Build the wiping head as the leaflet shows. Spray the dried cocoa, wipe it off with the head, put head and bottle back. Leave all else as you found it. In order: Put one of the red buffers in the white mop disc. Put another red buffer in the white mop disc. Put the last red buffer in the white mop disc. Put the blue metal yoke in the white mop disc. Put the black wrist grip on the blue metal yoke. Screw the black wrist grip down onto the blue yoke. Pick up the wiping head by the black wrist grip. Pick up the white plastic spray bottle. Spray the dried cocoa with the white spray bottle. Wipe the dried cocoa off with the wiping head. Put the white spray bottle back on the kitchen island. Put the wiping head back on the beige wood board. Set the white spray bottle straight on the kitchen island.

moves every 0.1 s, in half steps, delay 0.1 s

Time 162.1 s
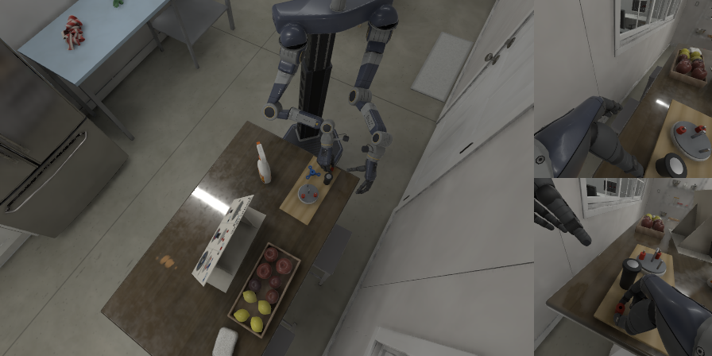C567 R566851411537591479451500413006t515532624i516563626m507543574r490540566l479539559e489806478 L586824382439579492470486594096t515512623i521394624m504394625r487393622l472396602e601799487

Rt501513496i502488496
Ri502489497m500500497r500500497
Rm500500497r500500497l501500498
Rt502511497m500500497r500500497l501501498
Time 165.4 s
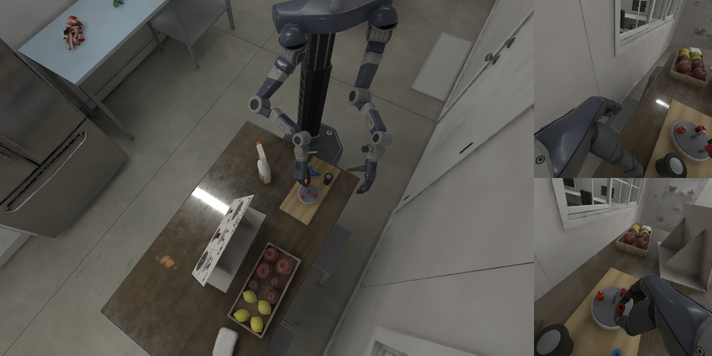C567 R532837386536590477452497412005t516534624i516561625m507545563r490542556l478542551e473798480 L586824382439579492470486594096t515512623i521394624m504394625r487393622l472396602e601799487

R502508502
R502510502
R502510502
R502510502
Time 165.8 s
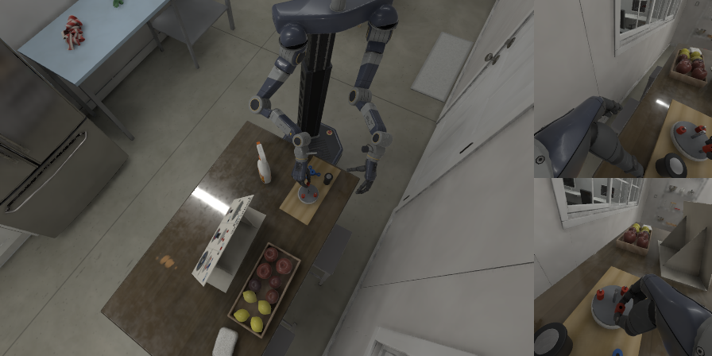C567 R532840386536590477452497412005t516534624i516561625m507545563r490542556l478542551e474799481 L586824382439579492470486594096t515512623i521394624m504394625r487393622l472396602e601799487

R502510502
R502508502
R502508502
R502510502
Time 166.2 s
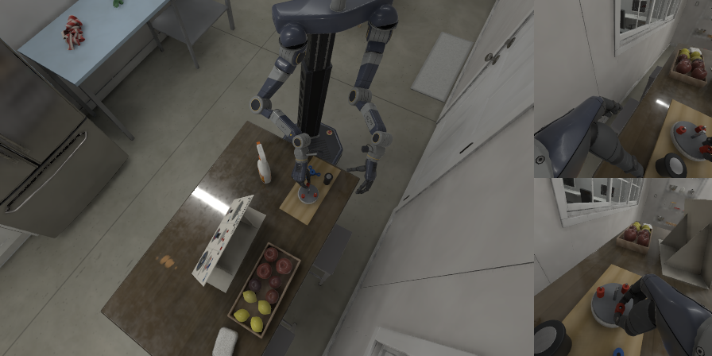C567 R532842386536590477452497412005t516534624i516561625m507545563r490542556l478542551e474799481 L586824382439579492470486594096t515512623i521394624m504394625r487393622l472396602e601799487

R499510504e501500496
R499510504e499498496
R502508502
R502508502
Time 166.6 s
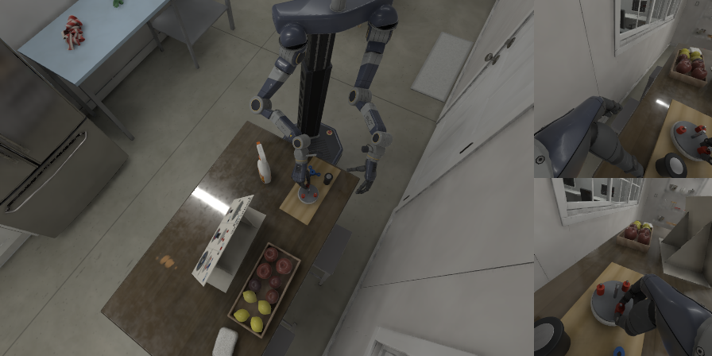C567 R532845386536591477452497412005t516534624i516561625m507545563r490542556l478542551e474800481 L586824382439579492470486594096t515512623i521394624m504394625r487393622l472396602e601799487

R502508502
R502508502
hold
R502498502
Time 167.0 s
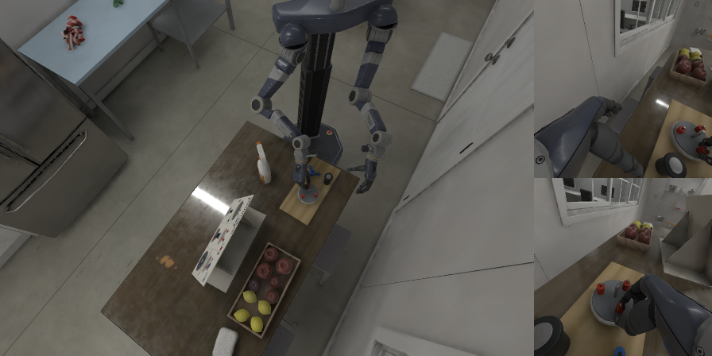C567 R532845386536590477452497412005t516534624i516561625m507545563r490542556l478542551e475800481 L586824382439579492470486594096t515512623i521394624m504394625r487393622l472396602e601799487

hold
hold
hold
hold
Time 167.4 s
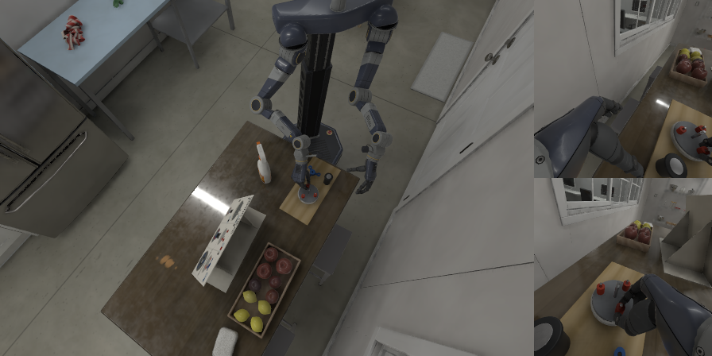C567 R532845386536590477452497412005t516534624i516561625m507545563r490542556l478542551e474800481 L586824382439579492470486594096t515512623i521394624m504394625r487393622l472396602e601799487

hold
R502478502
R502458502
R500456502
R502466502
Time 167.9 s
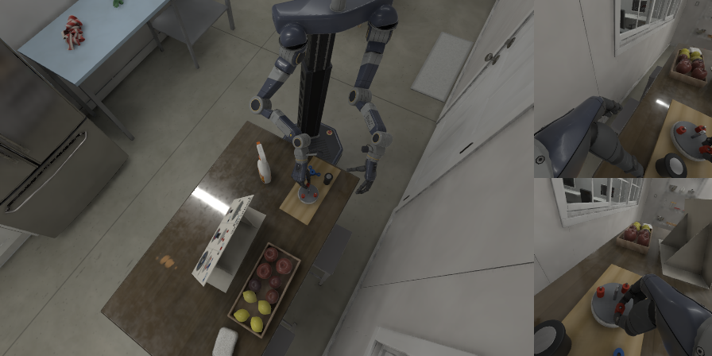C567 R532840386536590477452497412005t516534624i516561625m507545563r490542556l478542551e473798480 L586824382439579492470486594096t515512623i521394624m504394625r487393622l472396602e601799487

R502480502
hold
hold
hold
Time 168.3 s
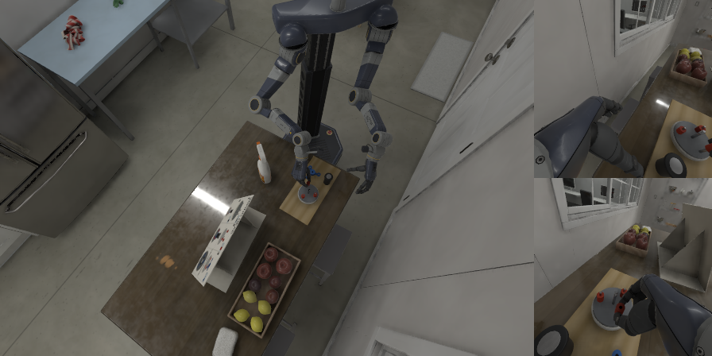C567 R532836386536590477452497412005t516534624i516561625m507545563r490542556l478542551e473798480 L586824382439579492470486594096t515512623i521394624m504394625r487393622l472396602e601799487

R501498504
R501494504498500502500
R503490505497500504500e499492492
R503488505
R504492503498500502500
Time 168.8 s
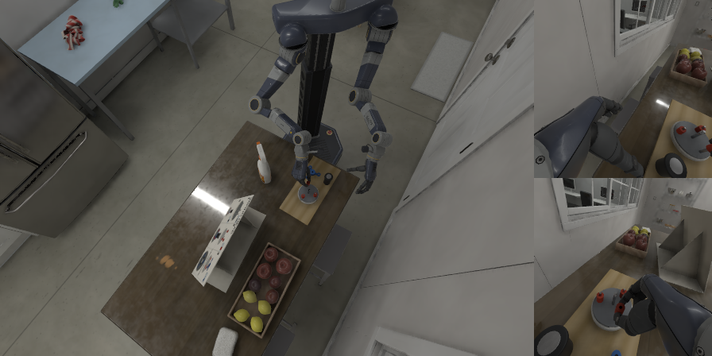C567 R532835386535591476452496413005t516534624i516561625m507545563r490542556l478542551e473797479 L586824382439579492470486594096t515512623i521394624m504394625r487393622l472396602e601799487

R502500502
R502506502
R502508502t502510497i501489496r500501500
R502508502
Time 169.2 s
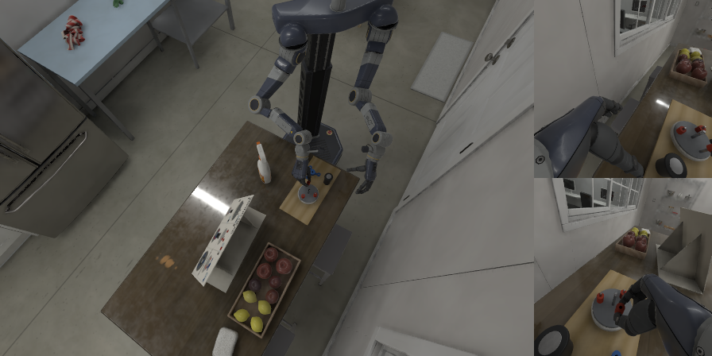C567 R532836386534591476452495413005t516534624i516561625m507545563r490542556l478542551e473798480 L586824382439579492470486594096t515512623i521394624m504394625r487393622l472396602e601799487

R501508504
R501510504
R502510502
R502510502
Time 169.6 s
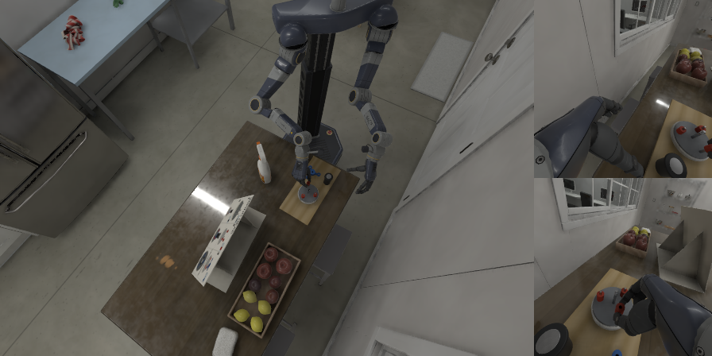C567 R532838386534591476452495413005t517533624i516561625m507545563r490543556l478542551e474798480 L586824382439579492470486594096t515512623i521394624m504394625r487393622l472396602e601799487

R502510502
R502508502
R501508504
R501510504
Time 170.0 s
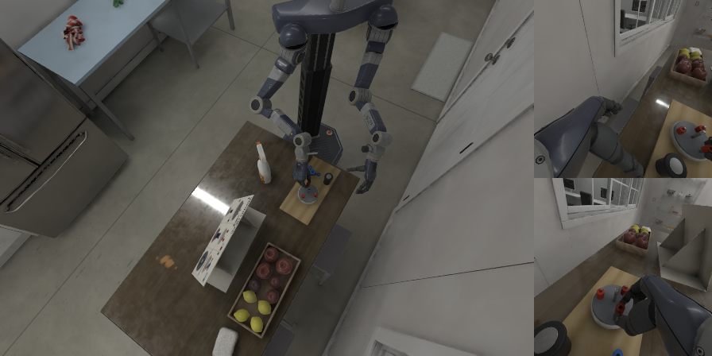C567 R532841386534591476452495413005t517533624i516561625m507545563r490543556l478542551e474799481 L586824382439579492470486594096t515512623i521394624m504394625r487393622l472396602e601799487

R502510502
R502510502
R502510502
R502506502e499496494
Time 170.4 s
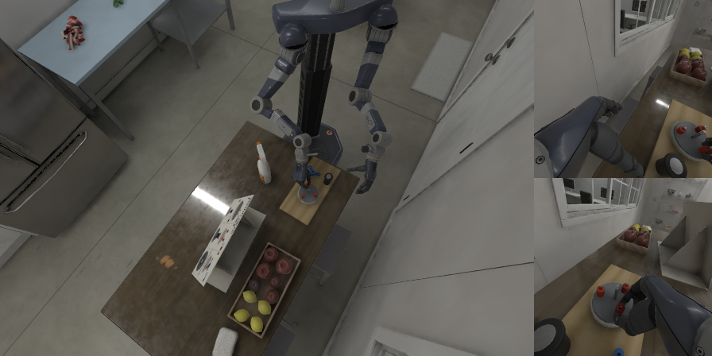C567 R532843386534591476452495413005t517533624i516561625m507545563r490543556l478542551e475800482 L586824382439579492470486594096t515512623i521394624m504394625r487393622l472396602e601799487

hold
Rt500510497
hold
hold
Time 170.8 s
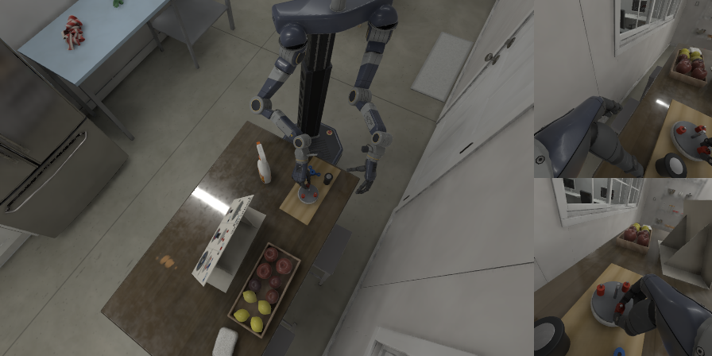C567 R532844386534591476452495413005t516533624i516561625m507545563r490543556l478542551e474800481 L586824382439579492470486594096t515512623i521394624m504394625r487393622l472396602e601799487

Rt500505499i501494499
Rt501500500i500499500
Rt501499500i500501500
Rt501497500i500503500
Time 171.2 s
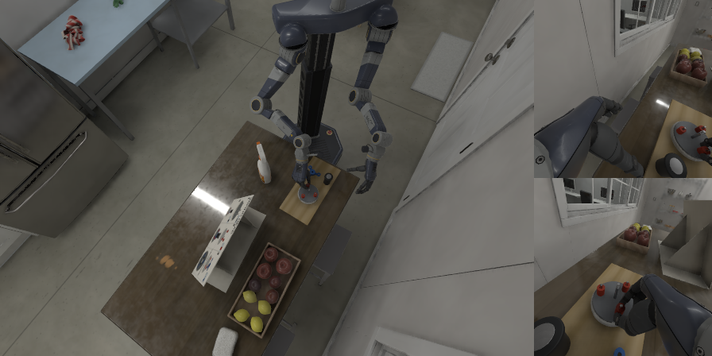C567 R532844386534591476452495413006t516532624i515562625m507545563r490543556l478542551e474800481 L586824382439579492470486594096t515512623i521394624m504394625r487393622l472396602e601799487

Rt500496500i500504500
Rt500493500i500507500m500500502r500499502l500499501
Rt499494500m500497504r500497503l501497503
Rm500498507r500498506l500499504
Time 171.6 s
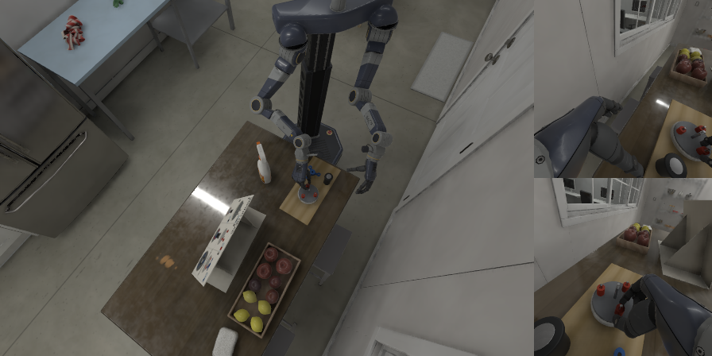C567 R532844386534591476452495413015t516527624i515568625m507545564r490542557l478541551e475800481 L586824382439579492470486594096t515512623i521394624m504394625r487393622l472396602e601799487

Rt499498500m500498508r500499504l500499503
Rm499500506l500501504
Rm499501504r500500502l501499504
Rm500501502l501499504
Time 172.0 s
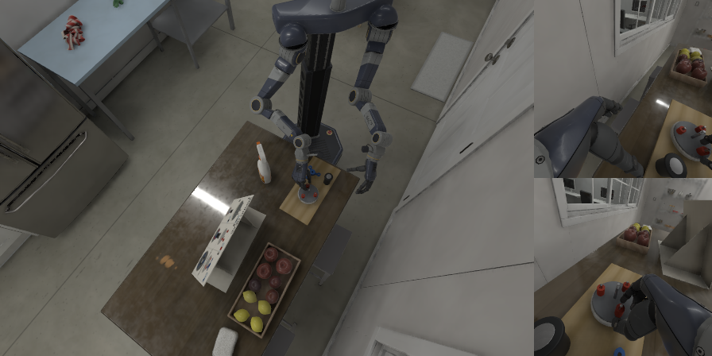C567 R532844386534591476452495413017t515524624i515570625m506543572r490540562l478540556e475800481 L586824382439579492470486594096t515512623i521394624m504394625r487393622l472396602e601799487

R501482504m500501502r500500502
R501456504r500500502
R504432513500498500500r500500502
R512420530502494500500r500500502e479474489
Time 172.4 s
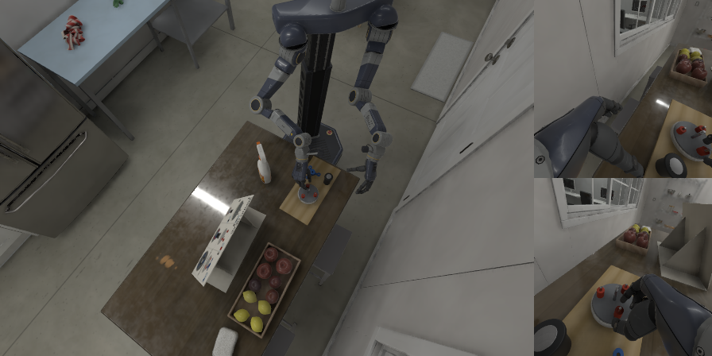C567 R532838386534591476452495413018t515524624i515570625m506544574r490540564l479539559e473798480 L586824382439579492470486594096t515512623i521394624m504394625r487393622l472396602e601799487

R521436553504488499500e475480503
R530468579505482497500e478498525
R533504583505480497500
R527532568505484497500
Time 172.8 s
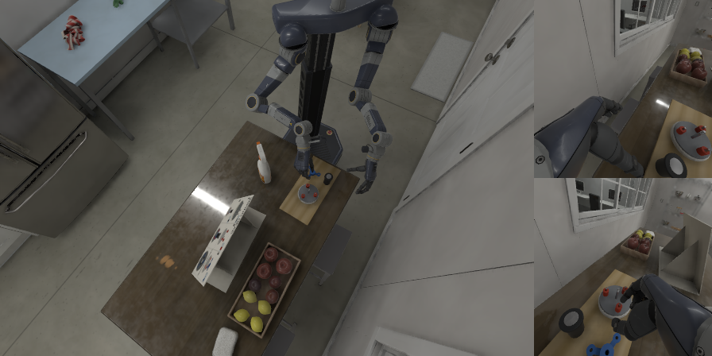C567 R537827400538591481461497408018t515524624i515570625m506544574r490540566l479539559e468797486 L586824382439579492470486594096t515512623i521394624m504394625r487393622l472396602e601799487

R518548545504490499500
R509552519
R503548506500498500500e504510513
R502536502e503504506
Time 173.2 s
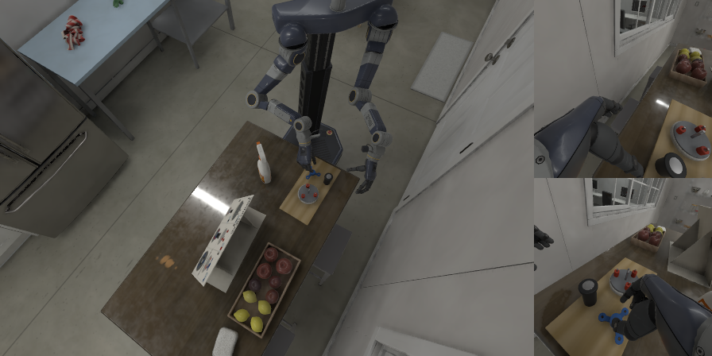C567 R540838407540591486467500406018t515524624i515570625m506544574r490540566l479539559e469801492 L586824382439579492470486594096t515512623i521394624m504394625r487393622l472396602e601799487

R502522502
hold
R499500504 L501498504
hold
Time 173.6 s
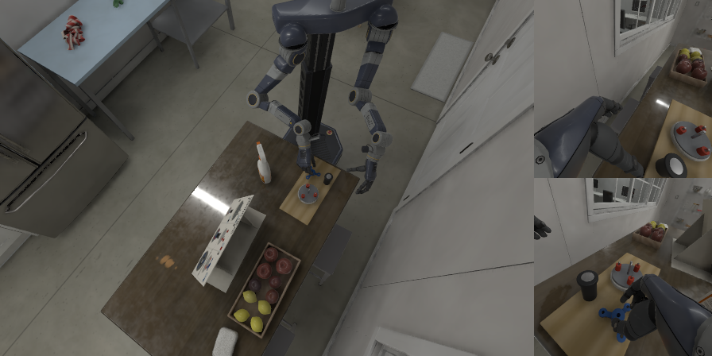C567 R540842407540591486467500406018t515524624i515570625m506544574r490540566l479539559e470802493 L586824382439579492470486594096t515512623i521394624m504394625r487393622l472396602e601799487

hold
hold
R502520502t500493500i500507500
R500538502
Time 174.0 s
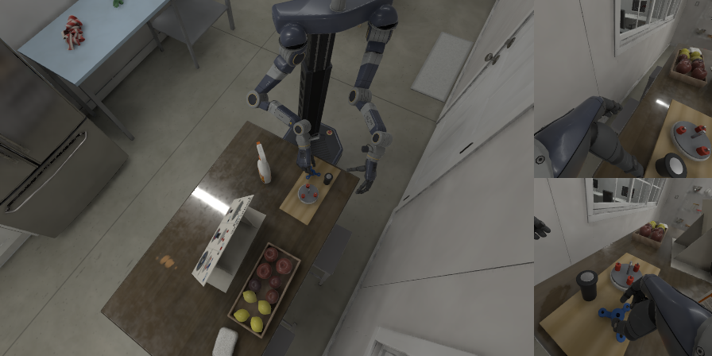C567 R540844407540591486467500406020t515523624i516572625m506544574r490540566l479539559e470803494 L586824382439579492470486594096t515512623i521394624m504394625r487393622l472396602e601799487

R500540502
R501532504
R501518504
hold
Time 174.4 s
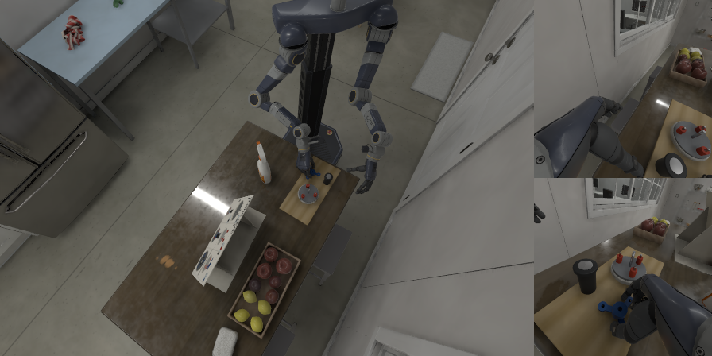C567 R540851408540591486467500406029t515517624i515577625m506544574r490540566l479539559e472805496 L586824382439579492470486594096t515512623i521394624m504394625r487393622l472396602e601799487

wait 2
Rt500505500i500495500
hold
Rt500505500
Rt500504500i500496500
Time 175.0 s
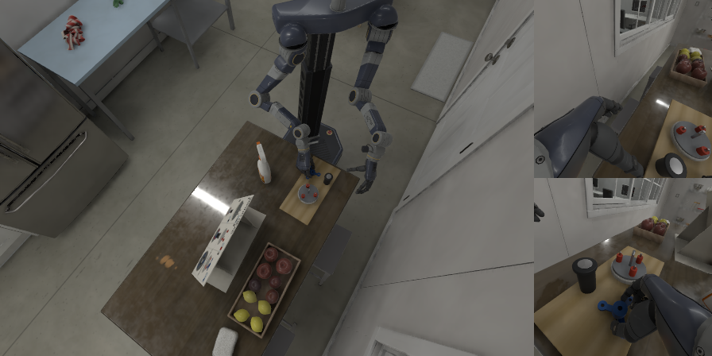C567 R540851408540591486467500406023t515521624i516573625m506544574r490540566l479539559e472805496 L586824382439579492470486594096t515512623i521394624m504394625r487393622l472396602e601799487

Rt500504500i500496500
Ri499496500
Rt499504500i499495500
Rt500504500i500495500
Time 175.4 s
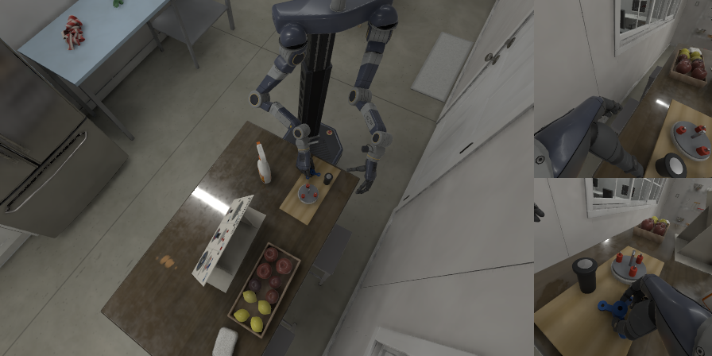C567 R540851407540591486467500406016t515526624i515569626m506544574r490540566l479539559e472805496 L586824382439579492470486594096t515512623i521394624m504394625r487393622l472396602e601799487

Rt500501500i500494500
Rt500502499i500496499
Rt500508498i501491497m500500498r500500498l500500499
Rt501514496i502487496m500500497r500500497l500500497
Rt501511498i501491498m500500497l501500497
R502498502t501507499i501495499m500500497r500500497
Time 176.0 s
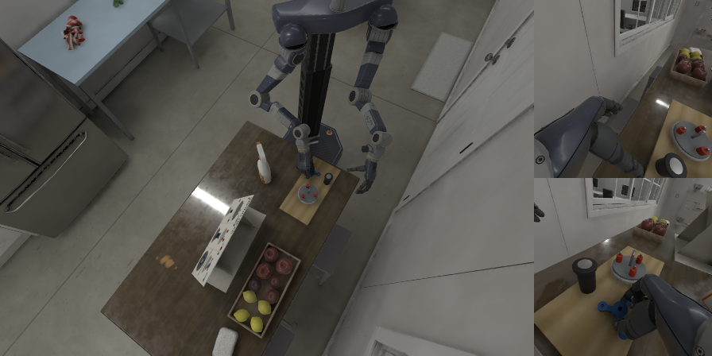C567 R540851408540591486467500406014t515526624i515566625m506544572r490540564l479539558e472805496 L586824382439579492470486594096t515512623i521394624m504394625r487393622l472396602e601799487

Rm500500497r500500497l501501498
Rm500500497l500500498
Rm500500497r500500497l500500498
hold
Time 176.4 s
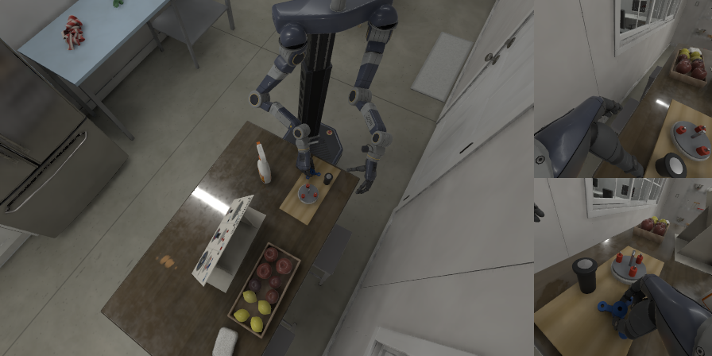C567 R540851407540591486467500406014t515526624i516567625m506544568r491540560l479539555e472805496 L586824382439579492470486594096t515512623i521394624m504394625r487393622l472396602e601799487

R502482502m500500497r499501498l500501499
R502452502e487482480
R500422500
R499400494
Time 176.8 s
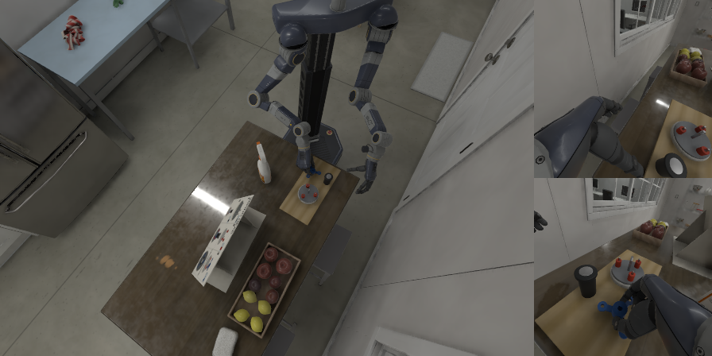C567 R540841407540591486467500406014t515526624i516567625m506544565r490541559l479540554e469802493 L586824382439579492470486594096t515512623i521394624m504394625r487393622l472396602e601799487

R496410471502504500500e491466444
R487442434502510500500i500493498r500502499l500501499e504464430
R482472411500514500500t501506499i500494499e513470431
R480488410500516500500t501507498e518474440
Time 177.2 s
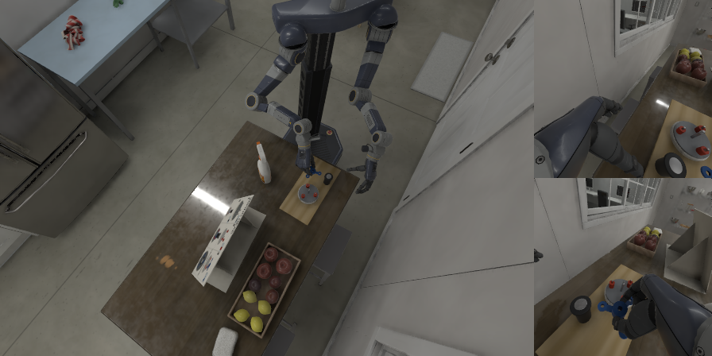C567 R537828394539591484461501408014t515526624i515567625m506544565r490542558l478541553e470795480 L586824382439579492470486594096t515512623i521394624m504394625r487393622l472396602e601799487

R482496423498514500500t501508498i501492498m500501499l500500499e521480450
R484502437498512500500t501509498i502490498r500500499e520484460
R488506454498508500500t501510498i502488497m500501498
R494512473498506500500t501512497i502487496r500501498l500501499
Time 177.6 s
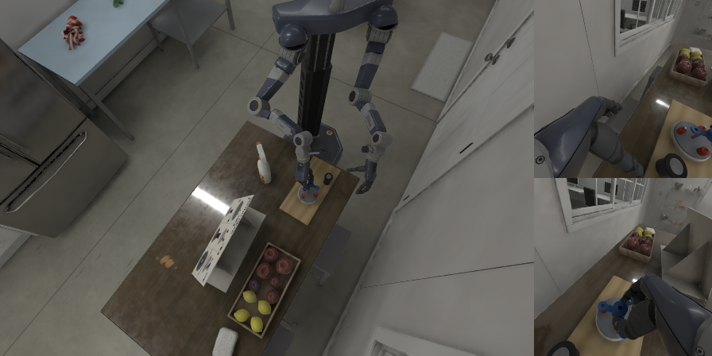C567 R533828379538591481453501412014t515527624i515567626m506545564r490542557l478541552e474791471 L586824382439579492470486594096t515512623i521394624m504394625r487393622l472396602e601799487

R496512487t501511497i501489497
R499508496t501509498i501491498
Rt501506499i501495499
Rm500499501r500499501l501499501
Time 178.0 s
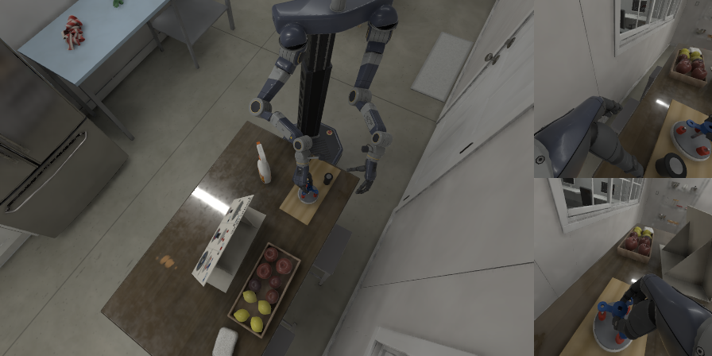C567 R533831376537591480452500412014t515527624i515567625m506545563r490543556l478542551e475791470 L586824382439579492470486594096t515512623i521394624m504394625r487393622l472396602e601799487

hold
R501498504m500499502
hold
R501500504498502502500
R501502506495504503500
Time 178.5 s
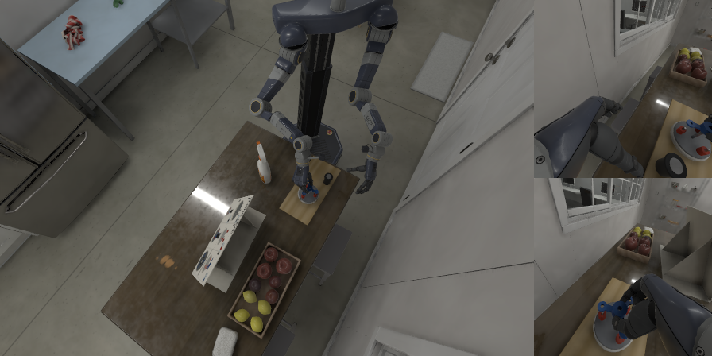C567 R533831377537591479452500413014t516527624i515567625m506544565r490542557l478541552e475792471 L586824382439579492470486594096t515512623i521394624m504394625r487393622l472396602e601799487

R501502508494504503500
R501504506
R502504502
R502506502
